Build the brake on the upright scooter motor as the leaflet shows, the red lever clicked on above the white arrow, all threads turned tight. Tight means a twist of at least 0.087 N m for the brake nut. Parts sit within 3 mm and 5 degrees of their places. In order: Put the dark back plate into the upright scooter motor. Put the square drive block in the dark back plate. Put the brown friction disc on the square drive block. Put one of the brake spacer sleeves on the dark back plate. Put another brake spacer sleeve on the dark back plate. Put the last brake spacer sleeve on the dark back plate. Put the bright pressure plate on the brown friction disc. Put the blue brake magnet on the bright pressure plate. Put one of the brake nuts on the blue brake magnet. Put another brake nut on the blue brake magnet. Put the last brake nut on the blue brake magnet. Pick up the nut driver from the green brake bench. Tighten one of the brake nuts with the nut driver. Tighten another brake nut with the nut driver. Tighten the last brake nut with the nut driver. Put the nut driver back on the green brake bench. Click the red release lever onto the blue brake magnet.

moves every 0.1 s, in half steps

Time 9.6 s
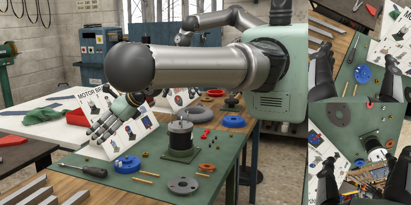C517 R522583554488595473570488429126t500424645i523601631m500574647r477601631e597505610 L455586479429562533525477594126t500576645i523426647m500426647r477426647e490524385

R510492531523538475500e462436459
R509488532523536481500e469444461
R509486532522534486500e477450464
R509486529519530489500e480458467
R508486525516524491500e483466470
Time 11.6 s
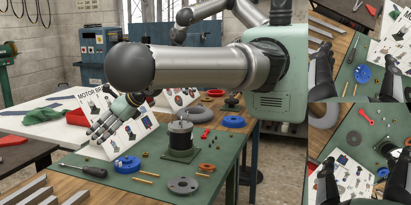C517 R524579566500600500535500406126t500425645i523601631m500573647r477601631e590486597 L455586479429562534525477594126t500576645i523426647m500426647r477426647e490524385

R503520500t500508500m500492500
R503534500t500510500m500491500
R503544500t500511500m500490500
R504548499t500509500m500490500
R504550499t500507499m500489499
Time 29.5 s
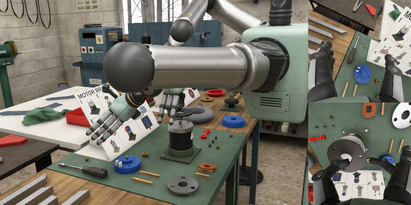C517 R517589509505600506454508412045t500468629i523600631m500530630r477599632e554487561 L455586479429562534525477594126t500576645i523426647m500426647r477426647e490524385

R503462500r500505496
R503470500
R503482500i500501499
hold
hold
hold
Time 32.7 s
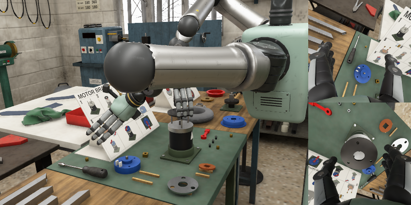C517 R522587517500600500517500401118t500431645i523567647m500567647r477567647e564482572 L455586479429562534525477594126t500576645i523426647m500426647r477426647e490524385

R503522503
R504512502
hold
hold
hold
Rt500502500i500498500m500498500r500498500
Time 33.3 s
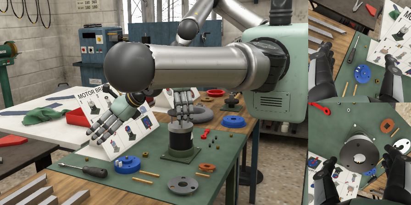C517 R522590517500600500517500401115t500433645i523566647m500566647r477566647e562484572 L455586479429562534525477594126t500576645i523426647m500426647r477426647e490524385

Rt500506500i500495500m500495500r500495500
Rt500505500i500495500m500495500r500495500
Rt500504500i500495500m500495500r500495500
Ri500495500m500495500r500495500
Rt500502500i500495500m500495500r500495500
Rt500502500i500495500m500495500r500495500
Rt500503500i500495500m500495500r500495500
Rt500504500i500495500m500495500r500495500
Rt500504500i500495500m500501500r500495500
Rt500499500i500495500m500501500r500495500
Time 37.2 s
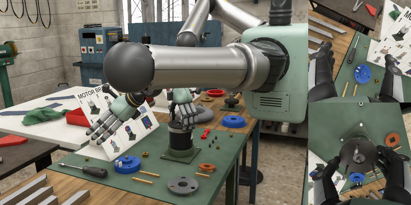C517 R522602517500600500552500415095t500442645i523548647m500555647r477549646e557488570 L455586479429562534525477594126t500576645i523426647m500426647r477426647e490524385

hold
hold
R503498500t500513501i500496500m500496500r500496501
Rt500506503i500509501m500502502r500508501
R503498500t500495503i500528498m500506502r500531496
Rt500485500i500548485m500515500r500543488
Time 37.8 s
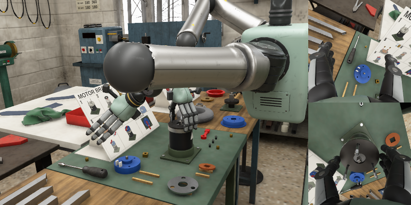C517 R522602517500600500552500415103t500439647i523567647m500560648r477569646e558488570 L455586479429562534525477594126t500576645i523426647m500426647r477426647e490524385

Rt500485499i500537486m500512499r500536486
Rt500490499i500524487m500511498r500523487
Ri500511492m500506499r500512491
Rt500496499i500506495r500507495
hold
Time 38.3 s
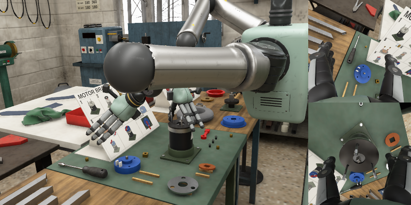C517 R522602517500600500552500415126t500426646i523599632m500574647r477602630e557488570 L455586479429562534525477594126t500576645i523426647m500426647r477426647e490524385

R503486500t500502499m500496500 L498498491498498501500
R503464500t500507500m500492500 L488498473494498502500
R503444500t500510500m500490500 L480500454491496505500
R503432500t500510499m500490499 L472500440490494506500
R503422500500490500500t500509499m500490499 L472500442488494505500
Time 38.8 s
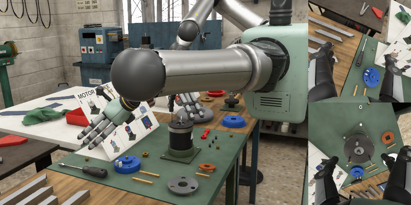C517 R522589517500600500553500415106t500436645i523599633m500561647r477602629e563482570 L449587468426562527522484596126t500576645i523426647m500426647r477426647e494526378

R501410502500474500500t500507500m500490500e545450491 L477500454490494503500
R497404503500460500500t500506500m500490500e548444483 L487500472494496502500
R493394501500452500500t500506500m500489500e550446479
R490392501500448500500t500507499m500488500e548450473
R484390500500448500500t500508499m500488500e544452462
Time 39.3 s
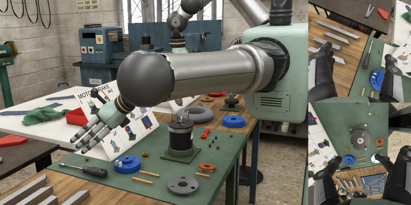C517 R520562517499600499583500444081t500446645i523599633m500544646r477602629e576468567 L446587463425562523520488597126t500576645i523426647m500426647r477426647e497527374

R474392501500448500500t500508499m500489500
R466398500502448499500t500508500m500489500 L503498500
R449414499502448499500t500509500m500489500
R428438498500446500500t500509500m500494500
R419484498500446500500t500509500m500495500
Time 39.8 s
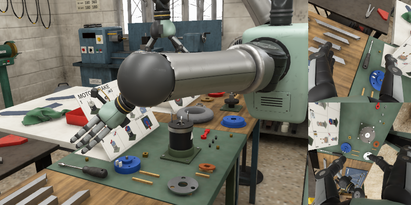C517 R508541517500600499599500485057t500456645i523599633m500531647r477602629e581459551 L447587463425562523520488597126t500576645i523426647m500426647r477426647e497527374

R423538499501446502500t500510500m500496500
R440578501501448502500t500511500
R457596502498448501500t500508500m500499500
R470602502498448501500t500506499i500503498m500488497r500499501e452536496
R479608500500448503500t500501500i500504496m500499500r500500499
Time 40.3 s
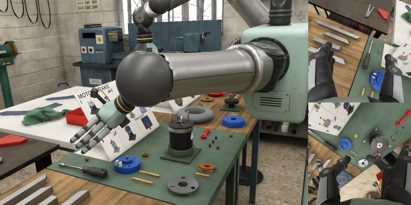C517 R491563516501600500592499539036t500469645i523600632m500522645r477602630e566467543 L446587463425562523520488597126t500576645i523426647m500426647r477426647e497527374

R485608497500448503500t500503500e449546502
R487610498498448501500t500505499i500501499m500497499r500500499e442560515
R487608500498448501500t500512497i500495504m500483494r500499501e440570525
R491610502500448503500t500501501i500501500m500502501r500504497e441578526
R496606501501450502500t500499501r500503497e447580524
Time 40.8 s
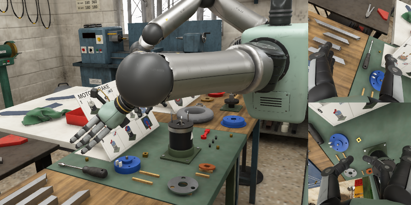C517 R487593516500600500563500578026t500475644i523601631m500518645r477599632e552483547 L446587463425562523520488597126t500576645i523426647m500426647r477426647e497527374

R499608498500448500500m500511503r500504496e450586521
R499604498498448501500r500504496e456588519
R501604502501450502500r500504496e462590517
R501588502501458502500e469580510
R503566500501468502500e479564510
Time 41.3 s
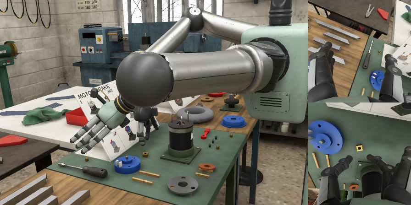C517 R486619516501600500524500597035t500473645i523602629m500526646r477599633e541506552 L446587463425562523520488597126t500576645i523426647m500426647r477426647e497527374

R503538500500480503500e488542508
hold
R504500502500498500500r500504496
hold
R503498500
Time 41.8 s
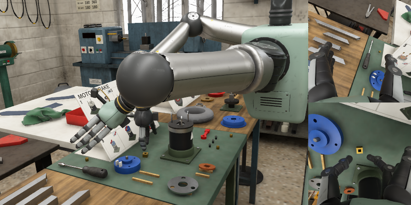C517 R486623516500600500518500598035t500473645i523602629m500526646r477598633e539511553 L446587463425562523520488597126t500576645i523426647m500426647r477426647e497527374

hold
Rr500504496
L505496503
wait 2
Rr500504496
hold
R503500500
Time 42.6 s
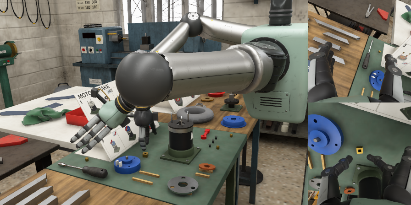C517 R486623516500600500518500598035t500473645i523602629m500526646r477598633e539511553 L447587463425562523520488597126t500576645i523426647m500426647r477426647e497527374

R500512503r500507494e494524502
R498526504e491540505
R500532503500502500500r500504496
R501530502r500501499
R503524500
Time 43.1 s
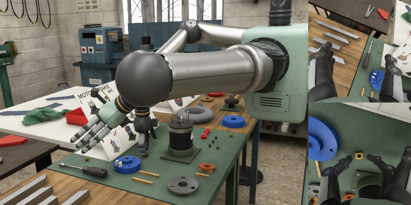C517 R485630516501600500519500598035t500473645i523602629m500526646r477601631e538518554 L446587463425562523520488597126t500576645i523426647m500426647r477426647e497527374

R504520499r500503498
R503512500
Rr500501499
hold
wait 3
R503496503
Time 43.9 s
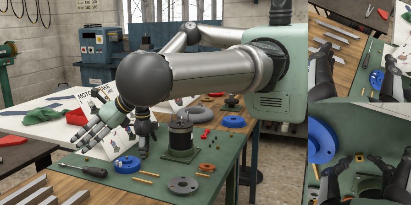C517 R485632516500600500519500598035t500473645i523602629m500526646r477603629e537520553 L447587463425562523520488597126t500576645i523426647m500426647r477426647e497527374

hold
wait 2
Rt500503500m500497500
Rt500504500m500495500
Rt500504500
Rt500504500m500495500
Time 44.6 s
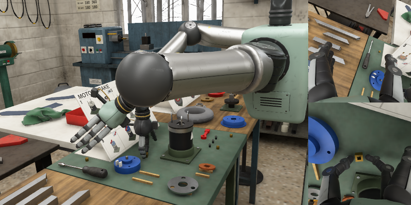C517 R485632517500600500519500598028t500476645i523602629m500522646r477603629e537519553 L447587463425562523520488597126t500576645i523426647m500426647r477426647e497527374

Rt500504500m500495500
Rt500504500m500495500
Rt500504500m500495500
Rt500504500m500495500
Rt500504500m500495500
Rt500501500m500496499
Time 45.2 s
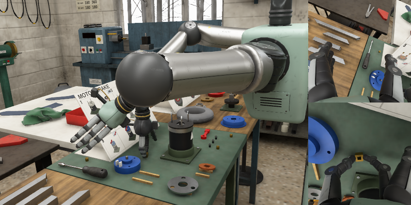C517 R485632517500600500519500598017t500481645i523602629m500516647r477603629e537519553 L447587463425562523520488597126t500576645i523426647m500426647r477426647e497527374

Rt500504498i500496503m500492496r500497503
Rt500508497i500494505m500487494r500494505
R503488500i500494505m500488495r500494505
R503468500t500509497i500494505r500494505
R504444502498502501500i500494505r500494505
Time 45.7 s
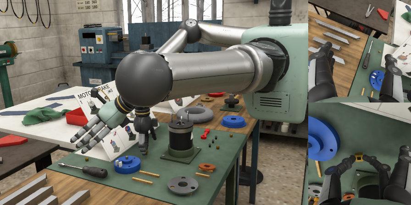C517 R485628517500600500519500598015t500481645i523595635m500514646r477596635e538517554 L446587463425562523520488597126t500576645i523426647m500426647r477426647e497527374

R507426499500506500500i500493505r500494505
R511410501500510500500i500493504r500494504
R517400501500512500500
R525394502500514500500i500495503r500497502
R535398501499514498500i500493504r500496502
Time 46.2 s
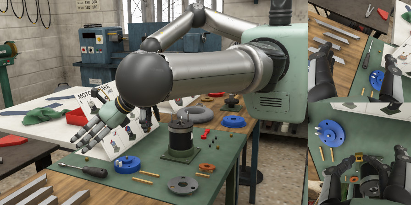C517 R488605517500600500528500596015t500481645i523587641m500514646r477589640e544502559 L447587463425562523520488597126t500576645i523426647m500426647r477426647e497527374

R547404502499512498500
R559408502500512500500
R572422502502514499500i500497501r500496502
R585436504500514497500
R593460505499512498500i500498501r500495502
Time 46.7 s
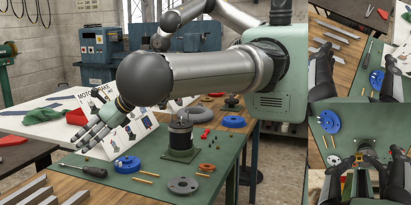C517 R505582517500600500540500592015t500481645i523579645m500514646r477583643e556488568 L447587463425562523520488597126t500576645i523426647m500426647r477426647e497527374

R598492504499512498500
R581522502500512497500i500499501r500496501
R548544501500508497500
R518550500499504498500
R507548499e484522500
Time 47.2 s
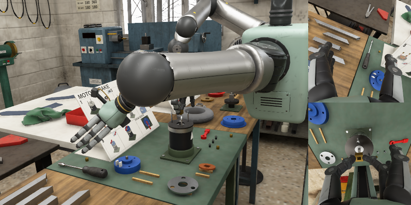C517 R521588518500600500547500588015t500481645i523578645m500514646r477578645e560492577 L447587463425562523520488597126t500576645i523426647m500426647r477426647e497527374

R506534500i500501499e487514498
R504514502
R504502502
Ri500499500
hold
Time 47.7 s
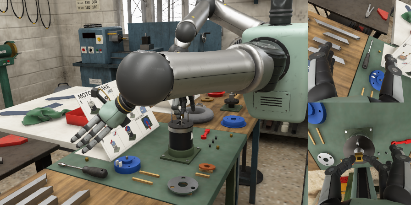C517 R522593518501600500547500588015t500481645i523578645m500514646r477577645e558493577 L447587463425562523520488597126t500576645i523426647m500426647r477426647e497527374

R503502500
R503510500
R503514500498498501500
R503514500
R504516502
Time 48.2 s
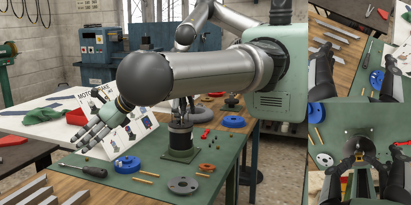C517 R522596518500600499547501588015t500481645i523577645m500514646r477577645e557495577 L447587463425562523520488597126t500576645i523426647m500426647r477426647e497527374

R504520502
R503516500
hold
hold
hold
Rt500504498m500494498
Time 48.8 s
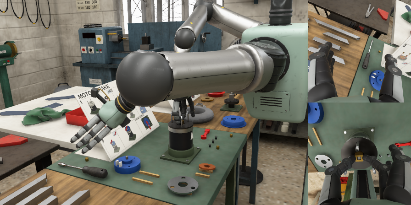C517 R522599518500600499547501588015t500481645i523577645m500514646r477577645e556497577 L447587463425562523520488597126t500576645i523426647m500426647r477426647e497527374

Rt500501500m500499500
Rt500499500m500501500
hold
R504500502t500499500m500501500
Rt500499500i500502499m500501500r500502499
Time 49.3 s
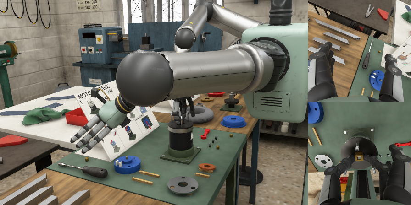C517 R522599518500600499547501588019t500480645i523577645m500516646r477578645e556497578 L447587463425562523520488597126t500576645i523426647m500426647r477426647e497527374

Rt500495500i500503499m500506500r500503499
Rt500494500i500503499r500503499
Rm500506500
Rt500496500m500504500
R501492502m500503500
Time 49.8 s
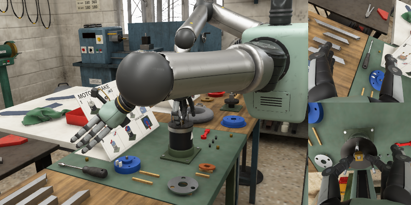C517 R522599518500600499547501588031t500474645i523581644m500522646r477581643e556497578 L447587463425562523520488597126t500576645i523426647m500426647r477426647e497527374

R501478502
R503464500t500500499i500522485m500500499r500522486
R504454499t500504499i500520487m500494499r500520487
R503456500t500501500i500517488m500500501r500516488
R503464500i500506495m500500501r500506495
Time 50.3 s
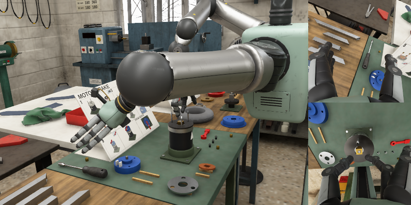C517 R522590518500600499547501588028t500475644i523600631m500521646r477599632e560492578 L447587463425562523520488597126t500576645i523426647m500426647r477426647e497527374

R503476500t500504500i500501499m500495499r500501500
R501490502t500499500i500501499m500501500r500501499
R501496502t500501500
Rr500502498
Rr500502498
Rt500497501i500502498m500503501
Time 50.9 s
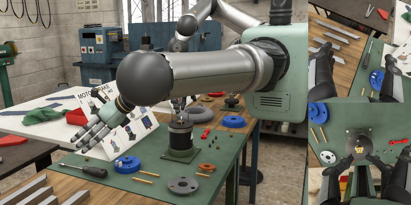C517 R522587518500600499547501588029t500476644i523601631m500522646r477599632e561491578 L447587463425562523520488597126t500576645i523426647m500426647r477426647e497527374

Rt500487505m500515504r500504497
Rt500469506m500528504
Rt500459501m500542500
Rt500461496i500503497m500537496
hold
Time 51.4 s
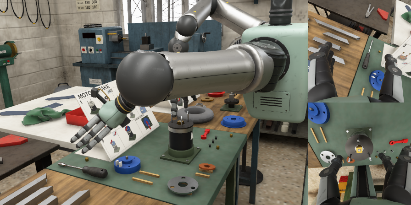C517 R522587518500600499547501588095t500445650i523601631m500557651r477603629e561491578 L447587463425562523520488597126t500576645i523426647m500426647r477426647e497527374

Rt500486496m500511497
Rm500504499
Rt500498499
R508494494498506501500t500501499i500502498m500496500
R514484483498516501500t500505499m500492500
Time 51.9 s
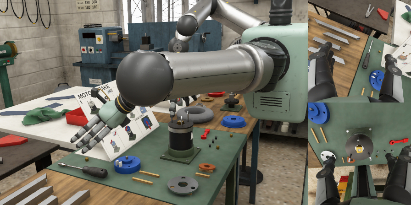C517 R522587518500600499547501588126t500427646i523601631m500574647r477603629e561491578 L447587463425562523520488597126t500576645i523426647m500426647r477426647e497527374

R525486468497526503500t500508500m500490500
R538498449494534502500t500510500m500490500
R546514440494540502500t500510500m500490500
R546526437493542501500t500508500m500490500e473518478
R543536440493542501500t500506500m500489500
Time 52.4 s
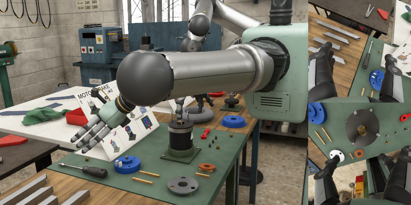C517 R531589504497600494574506567099t500440646i523600631m500557647r477603629e557493574 L447587463425562523520488597126t500576645i523426647m500426647r477426647e497527374

R540542448493542501500t500506500m500489500
R539552451492544499500t500506499m500489497
R535558455492544499500t500507499m500489492
R529564463492542499500t500508499m500495496
R525572468490542498500t500509498m500496494
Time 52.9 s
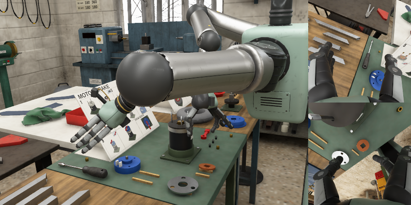C517 R540604491494599489594509532073t500449645i523600631m500540641r477603629e546505566 L447587463425562523520488597126t500576645i523426647m500426647r477426647e497527374

R520572478490540498500t500509495m500497496
R517572486492540499500t500509492
R512562492492534499500t500505499i500502498m500495498r500499501e486550496
R507546496494526500500t500508503i500499500m500487496r500495504e492538499
R503528500497516500500t500501497i500503497m500501500r500499500e496528501
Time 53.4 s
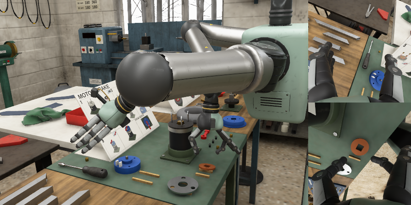C517 R543620487492598484600508500057t500459640i523600632m500534637r477603629e541520564 L447587463425562523520488597126t500576645i523426647m500426647r477426647e497527374

R503510500t500503497i500503497m500500501r500501500e498512501
R503502500t500506496i500502498m500496499r500497502
Rt500499497i500504496m500504501r500502499
Ri500507494m500506501
R501506502m500507501
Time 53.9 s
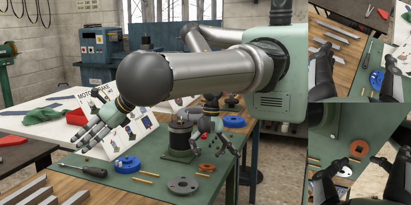C517 R544623486492598484600508496052t500464636i523598633m500534637r477602629e541521564 L447587463425562523520488597126t500576645i523426647m500426647r477426647e497527374

R500522503497502500500i500504496
R500534503i500501499
R501538502t500499500
R501534502498500501500
R503526500
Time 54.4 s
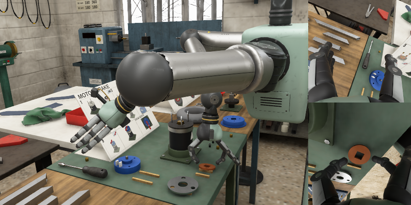C517 R543632487492598483600508494058t500462636i523603629m500537637r477603629e540529565 L447587463425562523520488597126t500576645i523426647m500426647r477426647e497527374

R504518502
hold
hold
hold
R503500500t500504495m500496495
R503502500t500505493m500495493
